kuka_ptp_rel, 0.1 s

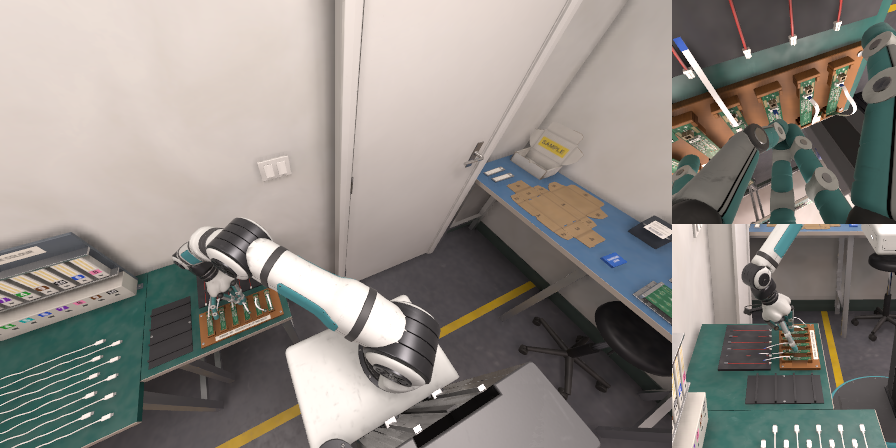R joints -40 71 63 1 76 -166, 468 350 863, -40 -32 -86, -79 -35 50, 0, tips 0 -6 148, 98 -32 140, 6 3 150, -5 3 150, -98 -32 141. Torso joints 790. Base. Camera 13 159 1731, 58 -26 -77, -40 -92 0

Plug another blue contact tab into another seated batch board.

PTP_REL {A1 -0.08, A2 0.64, A3 -1.05, A4 -0.12, A5 1.12, A6 0.48}
